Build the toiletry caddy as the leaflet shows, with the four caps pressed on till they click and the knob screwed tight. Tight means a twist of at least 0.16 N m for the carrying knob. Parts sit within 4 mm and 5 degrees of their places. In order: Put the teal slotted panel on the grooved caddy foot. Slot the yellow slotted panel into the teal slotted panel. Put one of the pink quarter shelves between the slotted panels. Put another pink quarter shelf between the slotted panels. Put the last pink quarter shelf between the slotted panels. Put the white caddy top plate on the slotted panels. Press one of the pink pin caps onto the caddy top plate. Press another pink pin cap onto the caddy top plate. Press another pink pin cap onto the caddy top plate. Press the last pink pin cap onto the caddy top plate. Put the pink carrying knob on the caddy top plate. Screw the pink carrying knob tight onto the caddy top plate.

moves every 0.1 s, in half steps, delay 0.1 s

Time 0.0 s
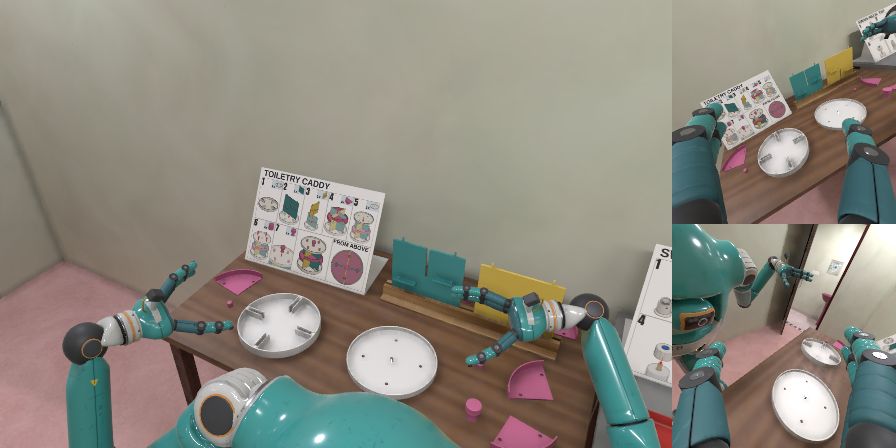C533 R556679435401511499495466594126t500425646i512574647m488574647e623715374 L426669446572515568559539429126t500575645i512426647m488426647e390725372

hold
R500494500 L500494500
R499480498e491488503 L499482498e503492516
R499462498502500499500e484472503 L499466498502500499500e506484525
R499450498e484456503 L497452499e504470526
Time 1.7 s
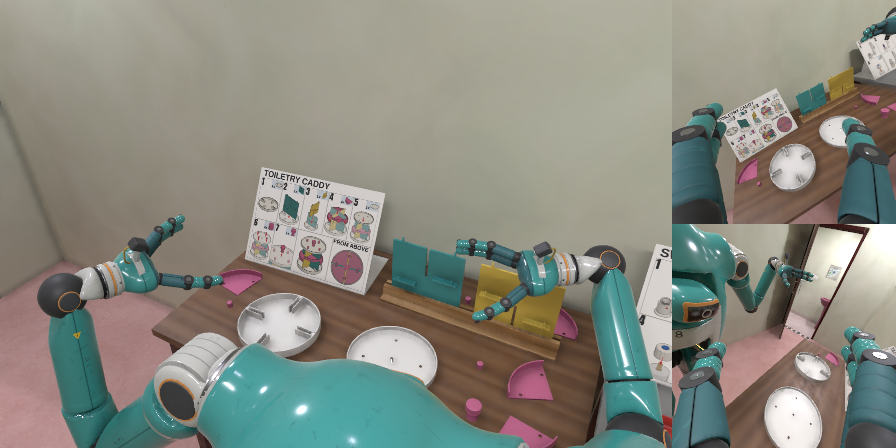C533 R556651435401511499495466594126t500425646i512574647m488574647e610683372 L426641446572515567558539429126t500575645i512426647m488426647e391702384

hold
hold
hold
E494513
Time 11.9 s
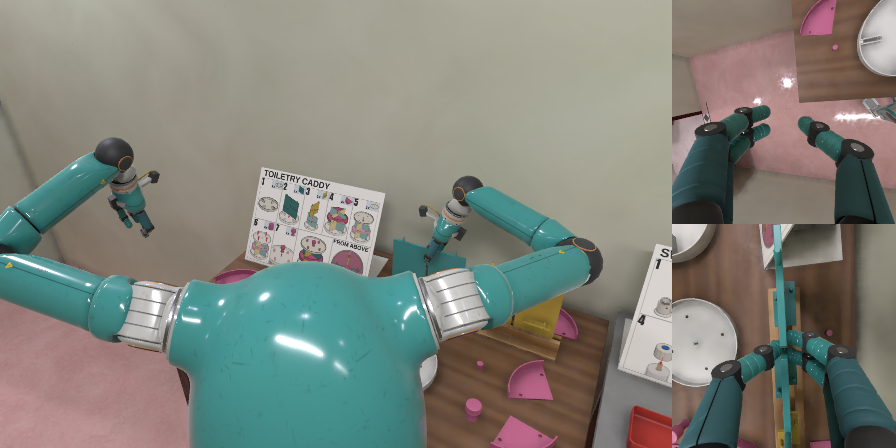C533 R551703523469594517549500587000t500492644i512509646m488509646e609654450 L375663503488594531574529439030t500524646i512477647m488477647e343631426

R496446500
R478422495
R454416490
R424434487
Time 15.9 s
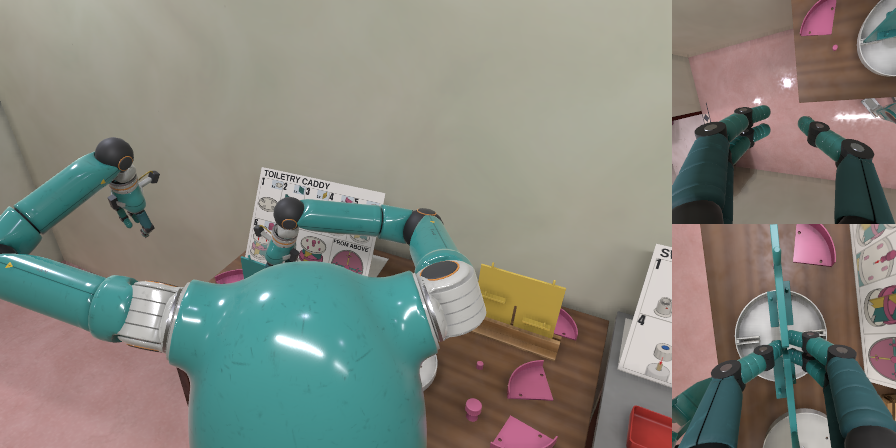C533 R451702503473594523552494585000t500493644i512508646m488509646e541660489 L375663503488594531574529439030t500524646i512477647m488477647e343631426

R500504500
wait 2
R500502500t500519489i500484492m500483491
Rt500507497i500494498m500494498
Rt500499500i500501500m500501500
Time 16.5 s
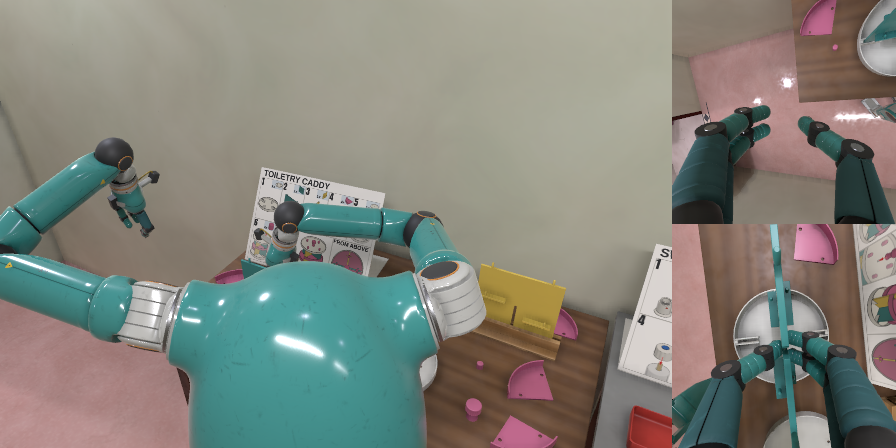C533 R451704503473593523552494585000t500492644i512509646m488509646e541661489 L375663503488594531574529439030t500524646i512477647m488477647e343631426

Rt500498500i500502500m500502500
Rt500497500i500503500m500503500
R500502500t500496500i500504500m500504500
Rt500492500i500507500m500507500
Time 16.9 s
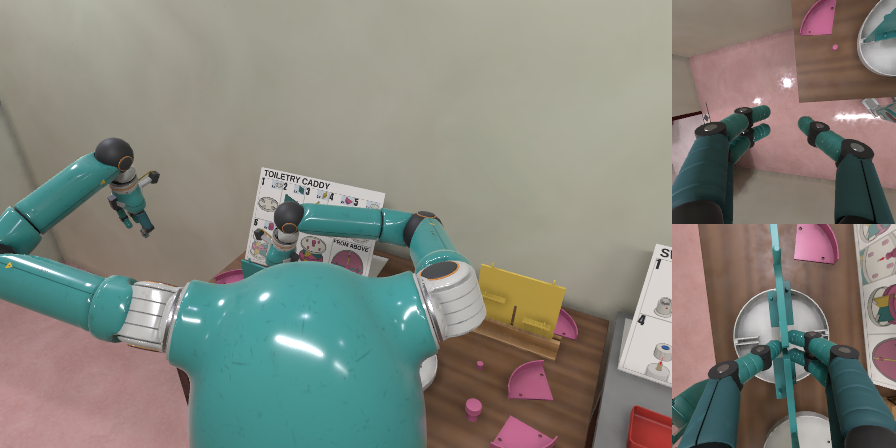C533 R451704503473594523552494585005t500489644i512511646m488512646e541661489 L375663503488594531574529439030t500524646i512477647m488477647e343631426

Rm500505500
Rt500495501
hold
R500496500t500499501
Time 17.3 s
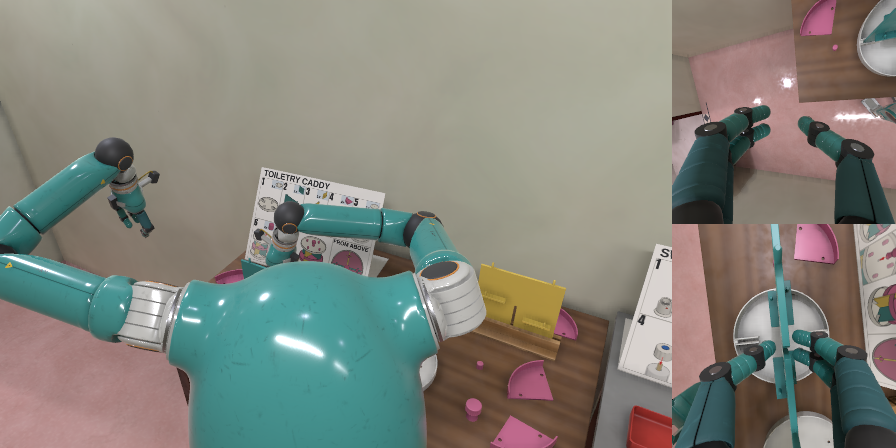C533 R451704503473594523552494585018t500482645i512517646m488517646e541661489 L375663503488594531574529439030t500524646i512477647m488477647e343631426

R506478494
R514452489t500495500i500505500m500505500
R529424483500500496500t500490500i500510500m500511500
R547406482498500494500t500490500
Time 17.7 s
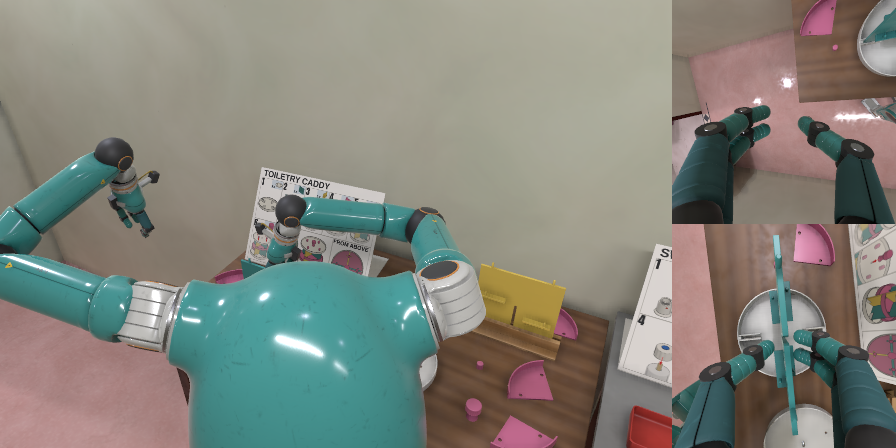C533 R453697501473594523552494585023t500479646i512520646m488519646e542659489 L375663503488594531574529439030t500524646i512477647m488477647e343631426

R573412483500500492500e548442506
R599428486504502492500e572448497
R616448493506502490500
R624466499504502490500
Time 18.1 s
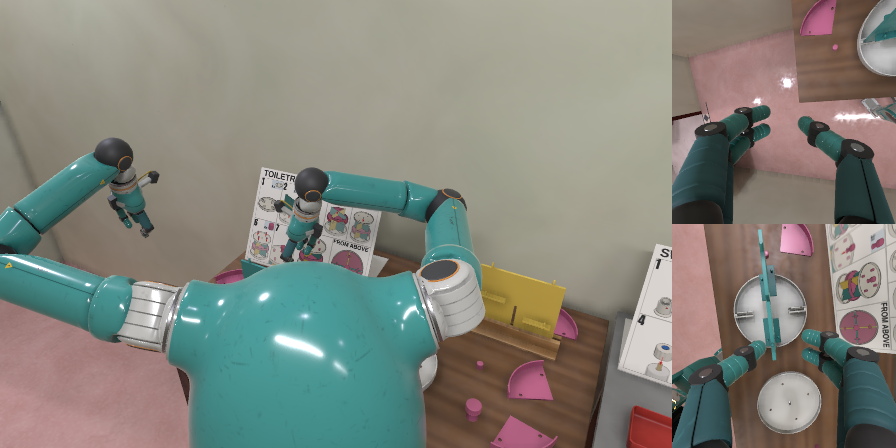C533 R471680498478594526552489585040t500471646i512527646m488528646e552648490 L374663503489594531574529439030t500524646i512477647m488477647e343631426

R628484503502500490500
R630492503502500488500
R628498505500502488500
R628500507500502488500
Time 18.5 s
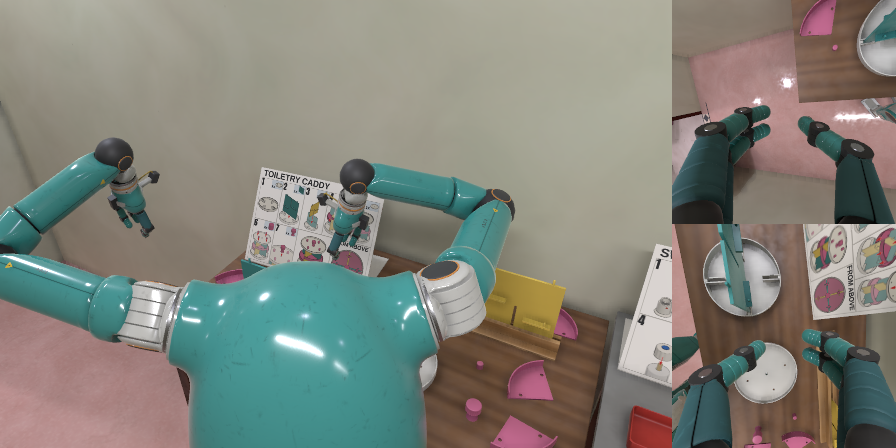C533 R499676498485595529552483584040t500471646i512528646m488528646e575644483 L375663504489594531574529439030t500524646i512477647m488477647e343631426

R628502507501500486500
R628502505501500486500
R628500505500502488500
R628500505500502488500
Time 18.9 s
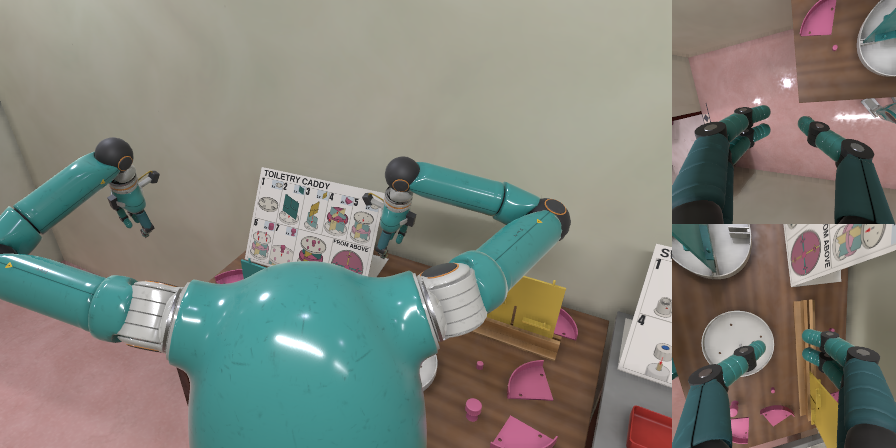C533 R527676499494595529550477583040t500471646i512528646m488528646e597641467 L375663504489594531574529439030t500524646i512477647m488477647e343631425

R628500507501502486500
R630502507499502486500e554448396
R628504507493502484500
R628506507481502481500
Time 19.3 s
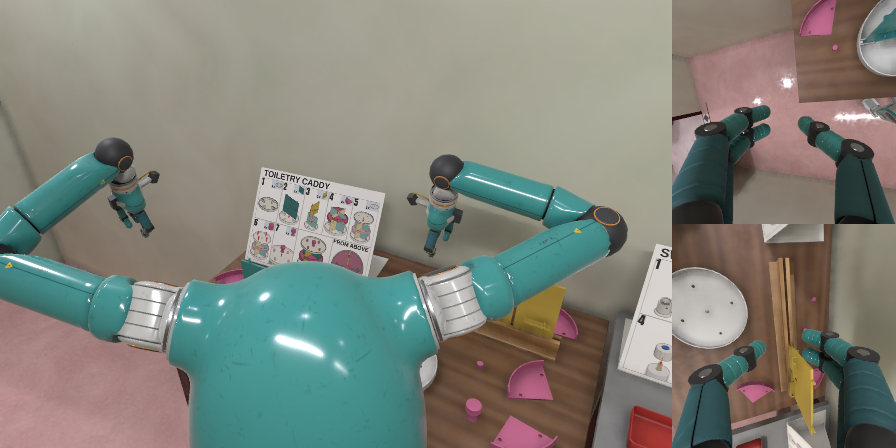C533 R555677501504596529549473583040t500471646i512528646m488528646e612633444 L375663503489594531574529439030t500524646i512477647m488477647e343631425

R622514509461504474500
R614522509443506470500
R594530506445504474500e480524555
R574534503461504480500e482504537
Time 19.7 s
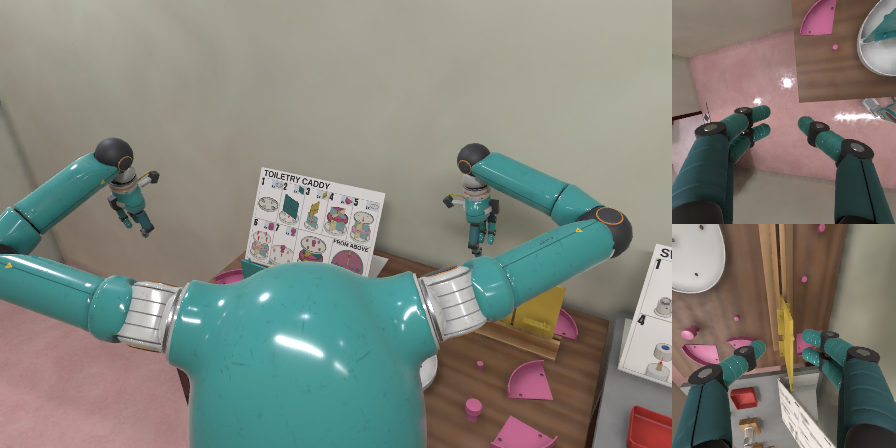C533 R581680502521598497548492587040t500471646i512528646m488528646e613632442 L375663503488594531574529439030t500524646i512477647m488477647e343631426

R548532498479502487500e491496516
R524526495492500494500e498498502
R510518496
hold
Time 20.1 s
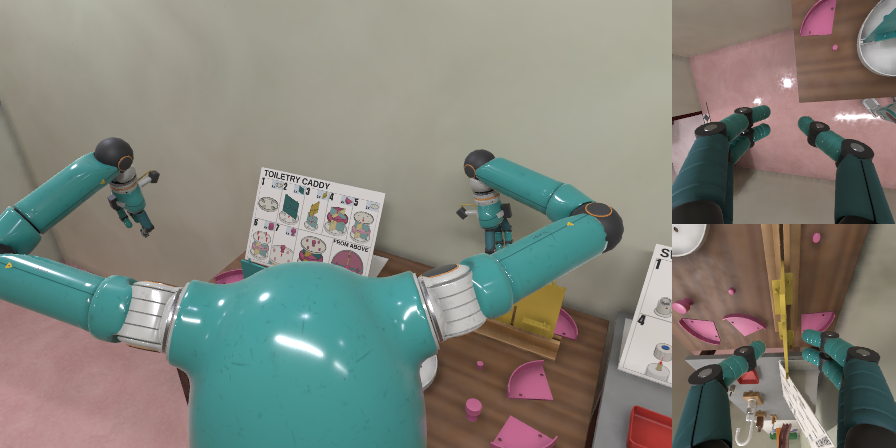C533 R590687501528594483549501587040t500471646i512528646m488528646e611632446 L375663503488594531574529439030t500524646i512477647m488477647e343631426

hold
hold
hold
hold
R504522496
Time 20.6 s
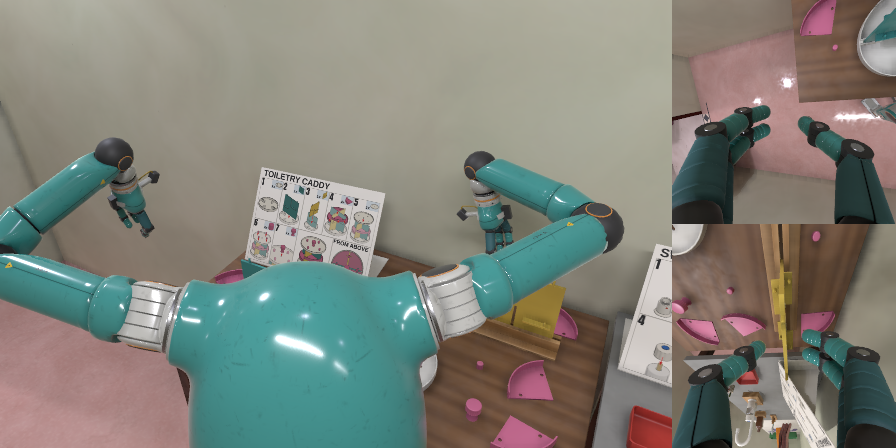C533 R591687501529594484549500587040t500471646i512528646m488528646e611632446 L375663503488594531574529439030t500524646i512477647m488477647e343631426

R510544492502500498500
R514550491
R512542493
R510538494
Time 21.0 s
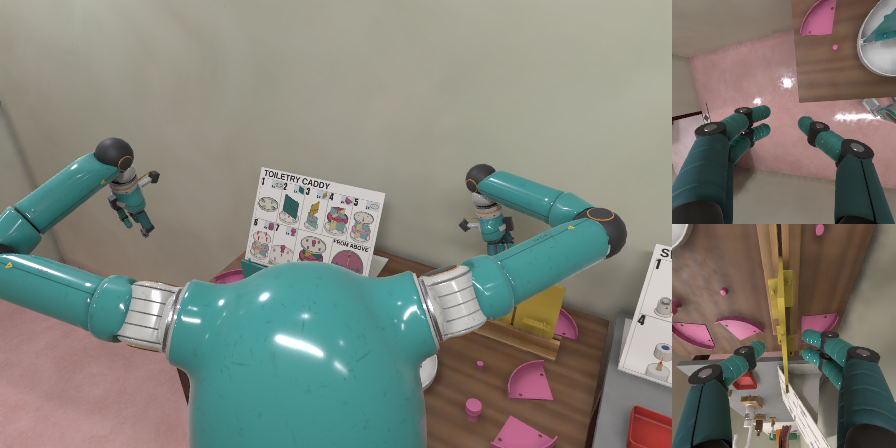C533 R593695499529594484549499587040t500471646i512528646m488528646e612634444 L375663503488594531574529439030t500524646i512477647m488477647e343631426

R510534494t500504500i500497500m500496500
R510528494t500505500i500496500
R508522494t500505500m500496500
R504514498t500501500i500500501m500499501
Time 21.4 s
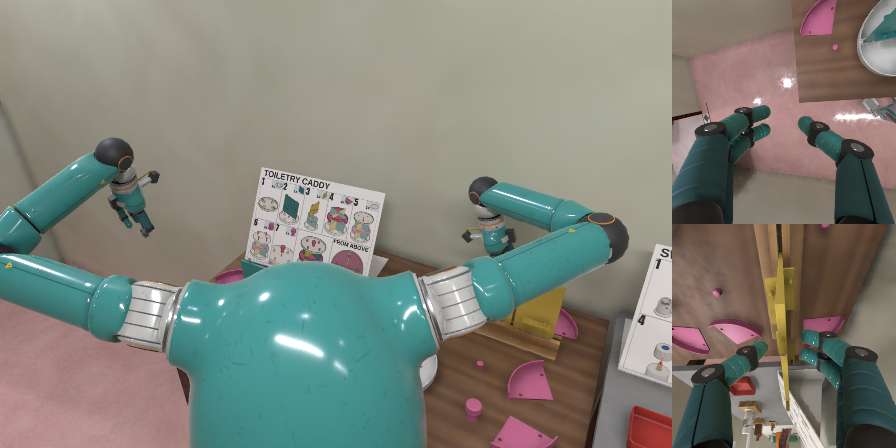C533 R595702498529594484549499587034t500474646i512525646m488525646e613636443 L375663503488594531574529439030t500524646i512477647m488477647e343631426

Rt500508498i500495499m500495499
R500500500t500501500i500498500m500498500
Rt500507498i500495499m500495499
Rt500501501i500498501m500498501
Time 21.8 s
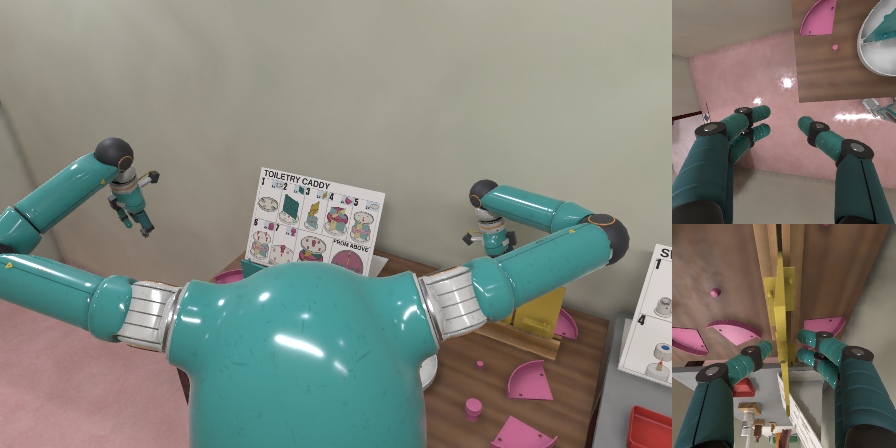C533 R595703498529594484549499587026t500479645i512522646m488522646e613636443 L375663503488594531574529439030t500524646i512477647m488477647e343631426

Rt500503501i500497501m500496501
Rt500502501i500496500m500496500
Rt500504500i500495500m500495500
Rt500505500i500495500m500494500
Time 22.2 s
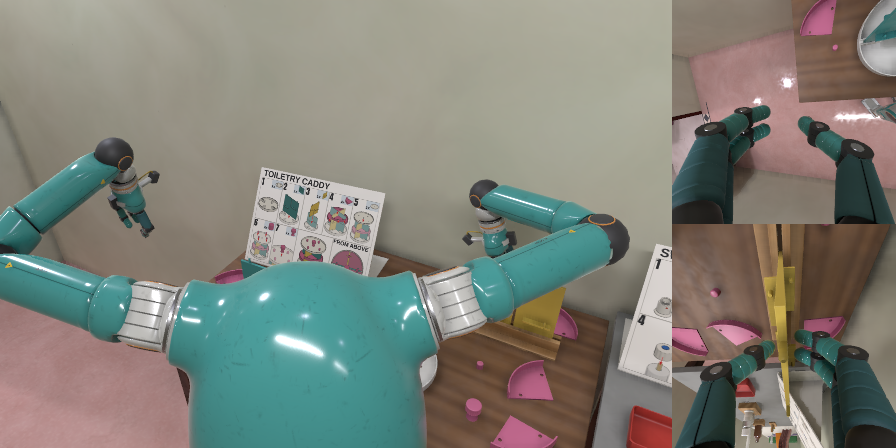C533 R595703498529594484549499587019t500482645i512519647m488518647e613636443 L375663503488594531574529439030t500524646i512477647m488477647e343631426

Rt500505500i500495500
Rt500505500i500495500m500495500
Rt500505500i500495500m500494500
Rt500505500i500495500m500494500
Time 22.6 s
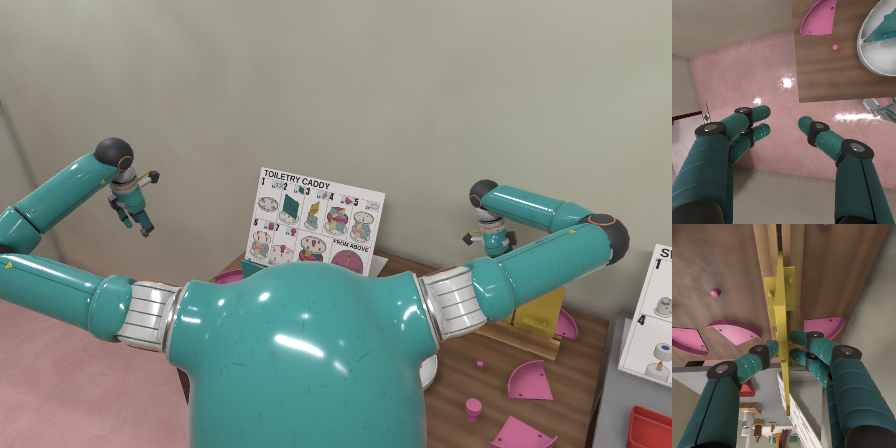C533 R595703498529594484549499587008t500488645i512513647m488512647e613636443 L375663503488594531574529439030t500524646i512477647m488477647e343631426

Rt500505500i500495500m500494500
Rt500499500i500495500m500499499
Rt500509495i500493497m500492496
Rt500520489i500486493m500484492
Rt500530481i500479488m500477488
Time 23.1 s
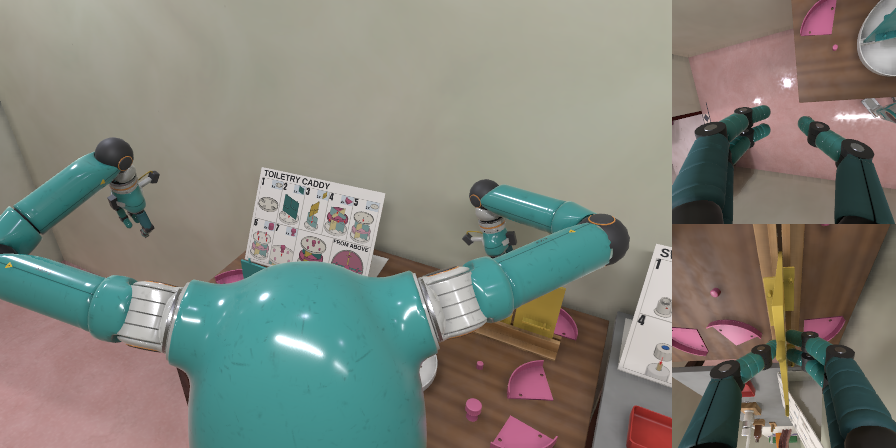C533 R595703498529594484549499587002t500490645i512509647m488509647e613636443 L375663503488594531574529439030t500524646i512477647m488477647e343631426

hold
hold
hold
R500472500t500527483
R496444500
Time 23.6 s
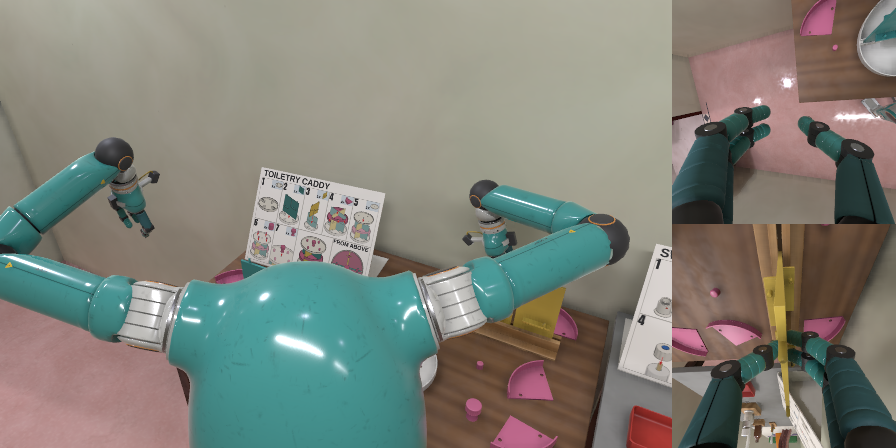C533 R595703498529594484549499587000t500492645i512508646m488508646e613636443 L375663503488594531574529439030t500524646i512477647m488477647e343631426

R478420501500494502500
R454412500498484504500
R426418499498478506500
R406434498500474506500e481480535
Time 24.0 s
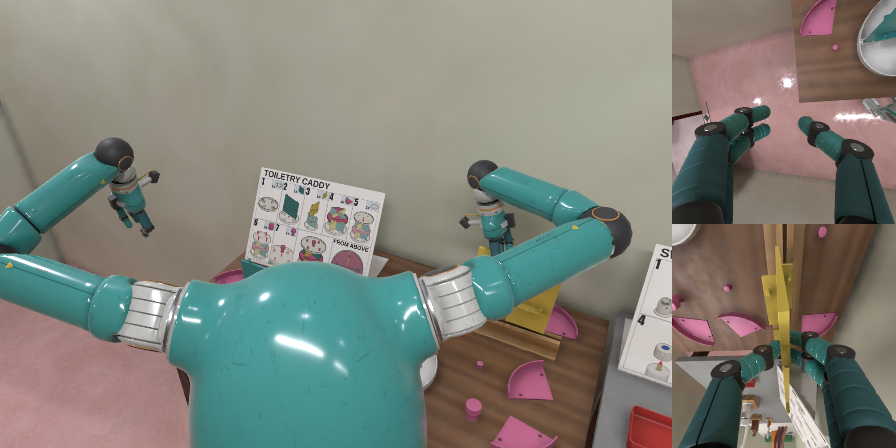C533 R590688498529595486544500590000t500492645i512508646m488508646e613631443 L375663503488594531574529439030t500524646i512477647m488477647e343631426

R398448500500472506500e472472545
R394452500500470506500e466464549
R392456498500468506500e460460550
R390462497500466506500e454460552
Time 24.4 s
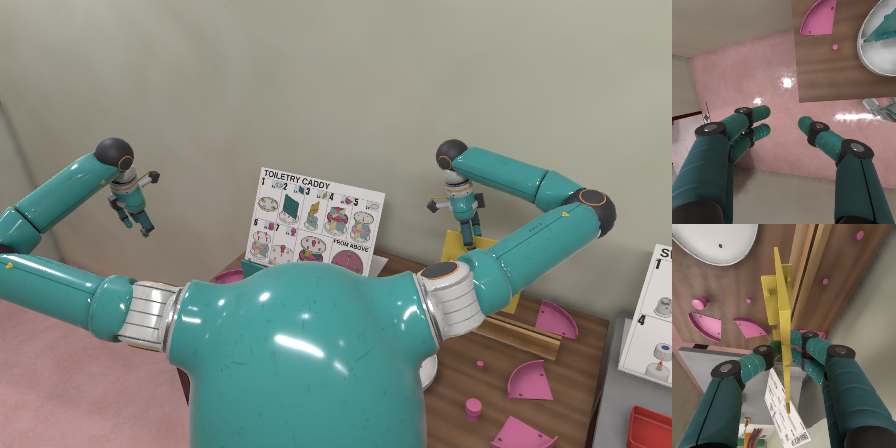C533 R569676498527596492524501597000t500492645i512508646m488508646e607626451 L375663504488594531574529439030t500524646i512477647m488477647e343631426

R390462497500464504500e448456552
R390464497500464504500e440452552
R388466497500464504500e436462553
R388466497502462504500e428458549
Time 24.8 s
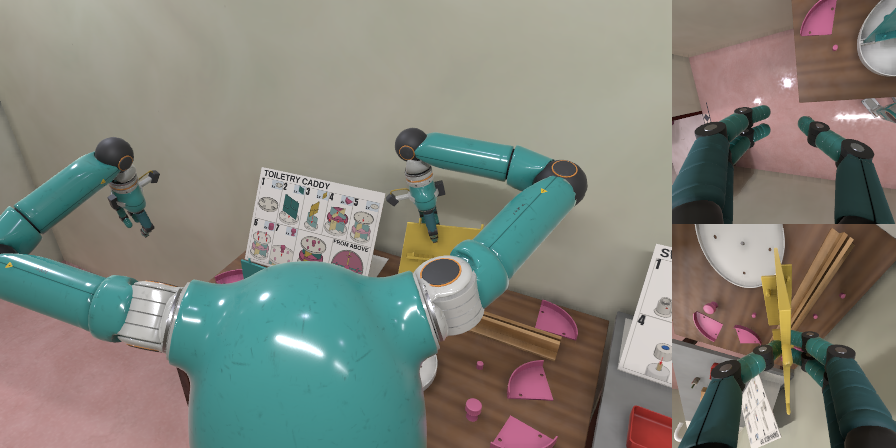C533 R545668497525597500498501600000t500492644i512508646m488508646e596616463 L375663503488594531574529439030t500524646i512477647m488477647e343631426

R388464497502462502500e424458545
R390464497502462502500e418468545
R388466495502462502500e412462536
R390468495504462500500e411458528
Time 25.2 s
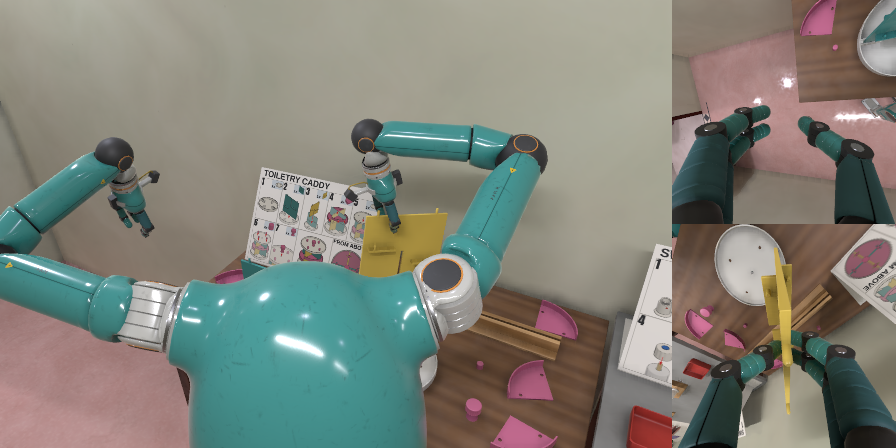C533 R521660497523597508469500595000t500492644i512508646m488508646e580608473 L375663503488594531574529439030t500524646i512477647m488477647e343631426

R390464495504462498500e407464524
R390466495504462498500e403476522
R390466497504464498500e401470512
R390468497504464498500e400458498
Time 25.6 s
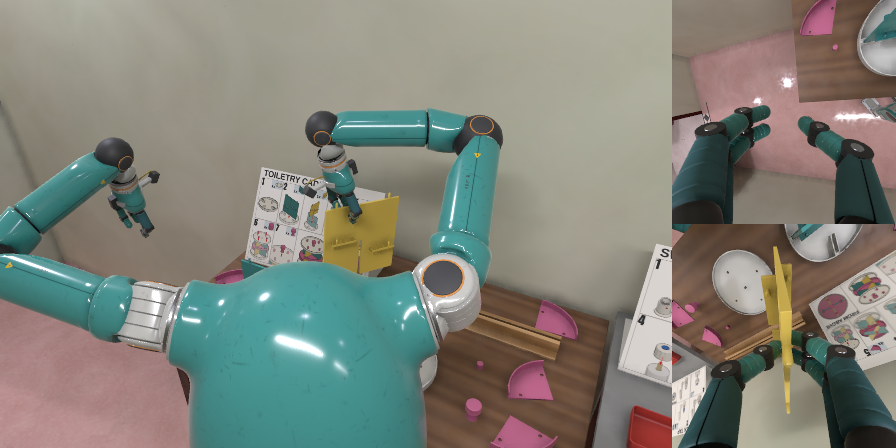C533 R497653496520597516444498583000t500492644i512508646m488508646e559601479 L375663503488594531574529439030t500524646i512477647m488477647e343631426

R390472495504466496500e398468494
R388468495506468496500e396480492
R388474497504470496500e394490490
R390486497504472496500e394500488
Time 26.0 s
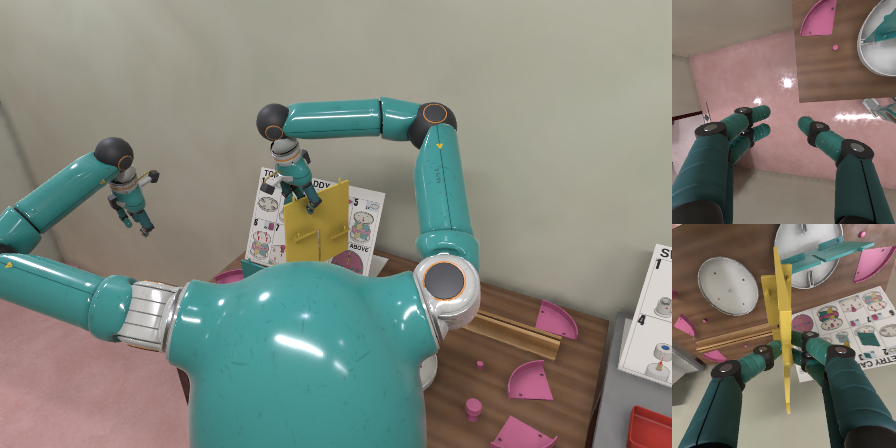C533 R473646496518595524425498566000t500492644i512508646m488508646e537594479 L375663503488594532574530439030t500524646i512477647m488477647e343631426

R396496498504476496500e403504482
R408508496504480496500i500479489m500477488
R440522498504486498500
R472526499
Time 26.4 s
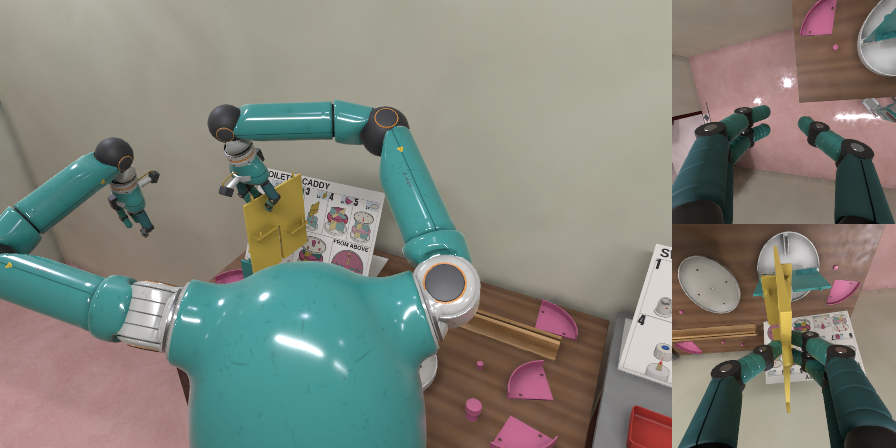C533 R450646496517594529414500551000t500492644i512508646m488508646e515595475 L374663503488594531574529439030t500524646i512477647m488477647e343631426

R494516502
hold
R500500500
R500500498500498500500
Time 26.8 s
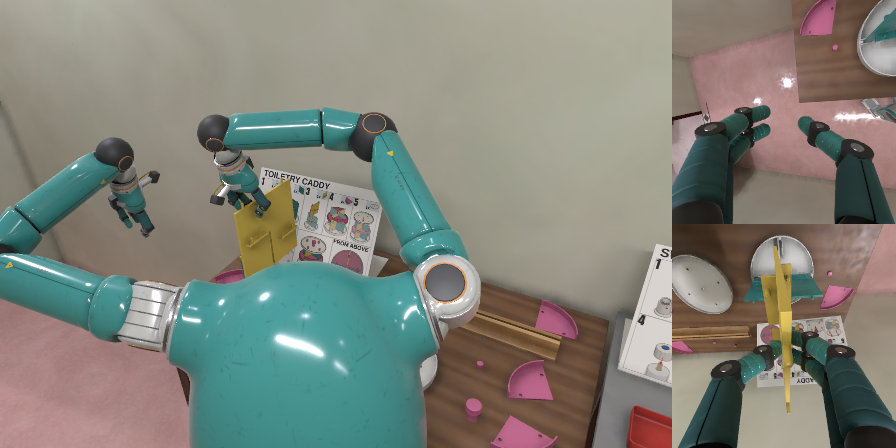C533 R447649496516594530413499549000t500492644i512508646m488508646e512597475 L375663504488594531574529439030t500524646i512477647m488477647e343631426

hold
hold
R500516498508500502500
R500532496514498505500
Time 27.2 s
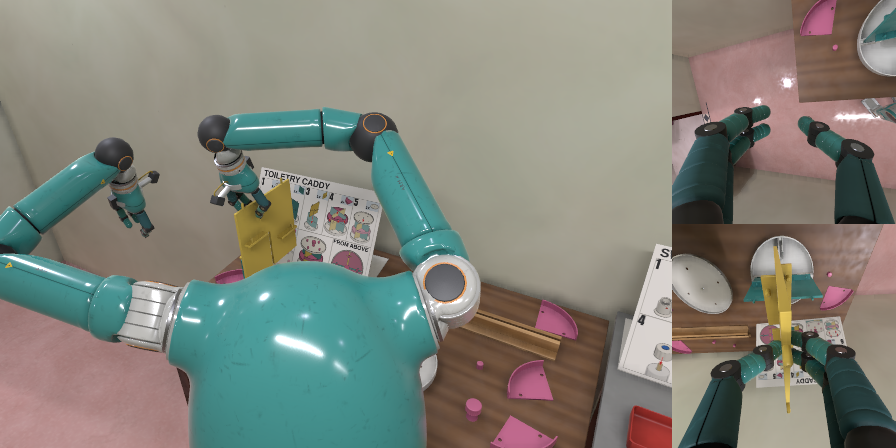C533 R447649496516594530412499548000t500492644i512508646m488508646e512597476 L375663503488594531574529439030t500524646i512477647m488477647e343631426

R502534498512498504500
R502528500
R500532500
R498540498
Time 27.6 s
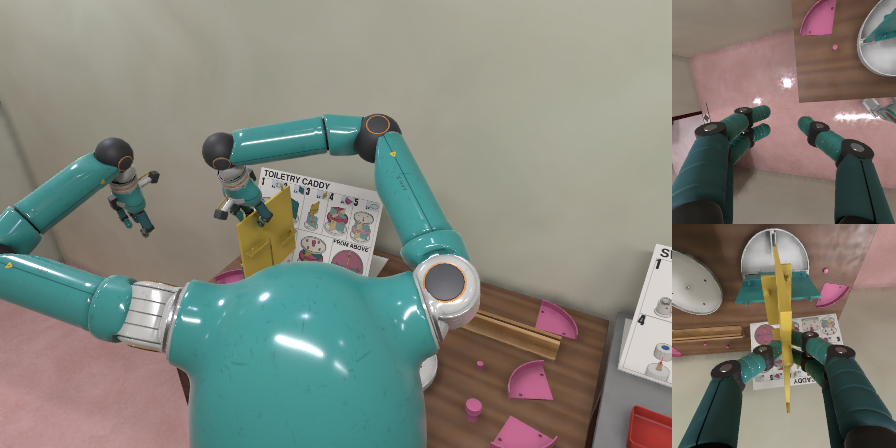C533 R447656496513592537412493547000t500492644i512508646m488508646e514599477 L375663503488594531574529439030t500524646i512477647m488477647e343631426

R500552500e496518508
R500562500e494522510
R500566500e494528512
R500564498
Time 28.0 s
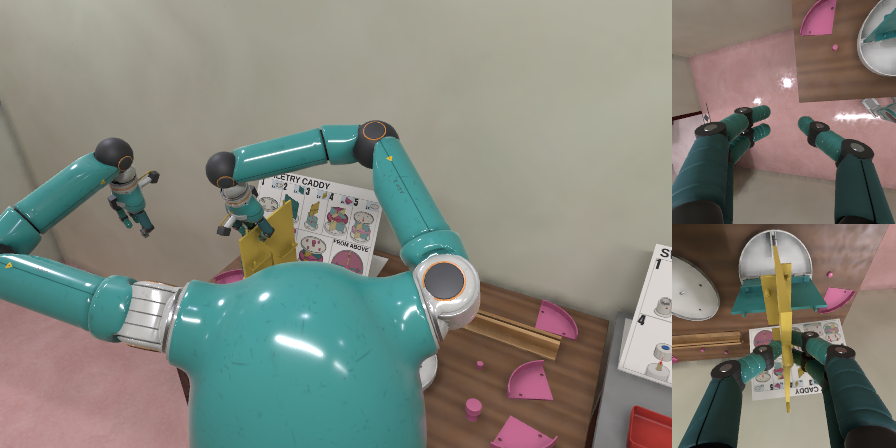C533 R447667496513592537412493547000t500492644i512508646m488508646e513603479 L375663503488594531574529439030t500524646i512477647m488477647e343631426

R500548498
R500534500
R500526500
R500526500t500526484i500478488
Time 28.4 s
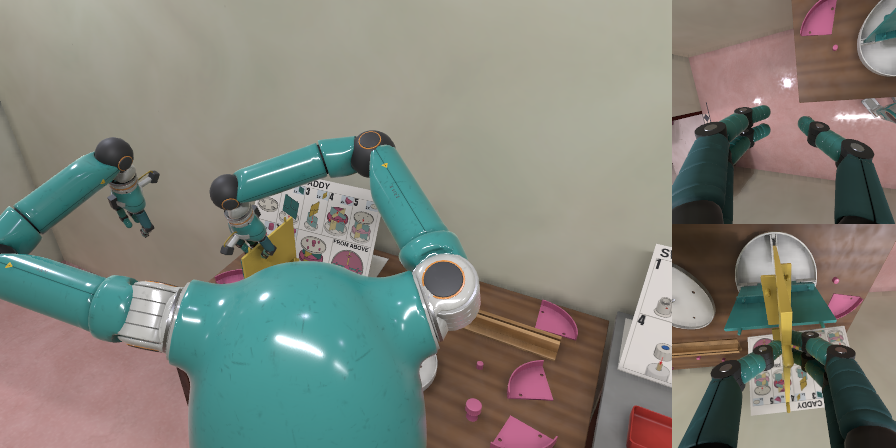C533 R447679496513592537412493547000t500492644i512508646m488508646e512609481 L375663503488594531574529439030t500524646i512477647m488477647e343631426

R500530498
R500538498
R500546500
R500550500
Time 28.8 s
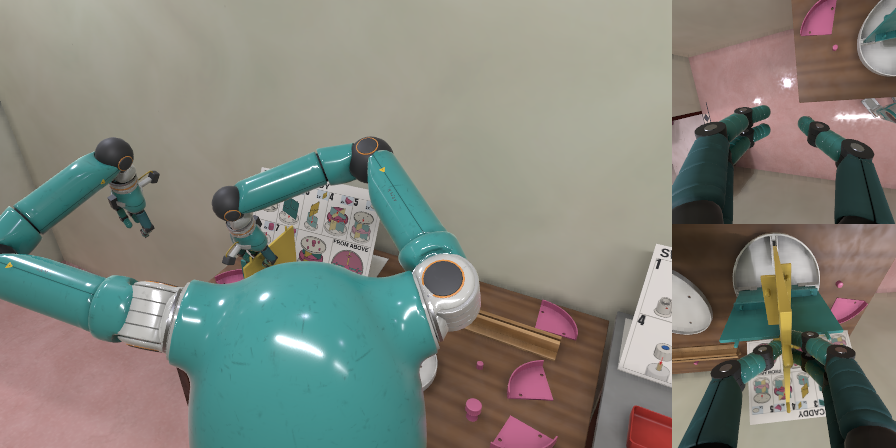C533 R447686495513592537412494547000t500492645i512508646m488508646e511613482 L375663503488594531574529439030t500524646i512477647m488477647e343631426

R500548500e492522502
R500542498e492518500
R500530500e494514502
R500524498
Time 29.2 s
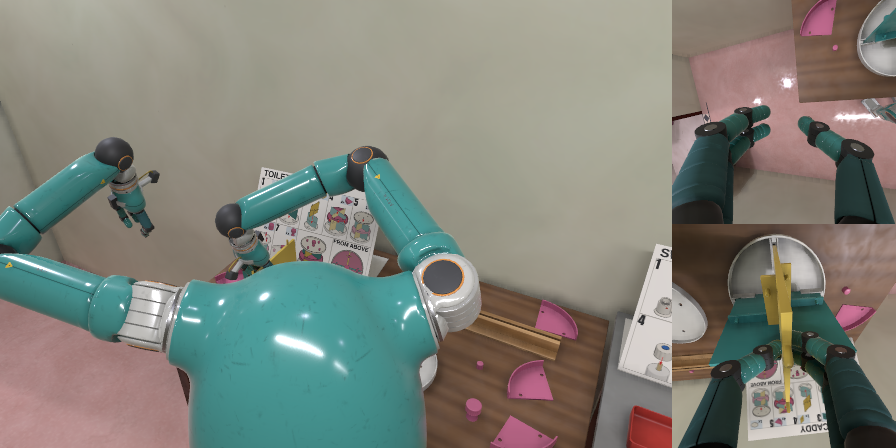C533 R447696496513592537412493547000t500492645i512508646m488508646e509618483 L375663504488594531574529439030t500524646i512477647m488477647e343631426

R500520500
R500518500
R502522500
R500522500
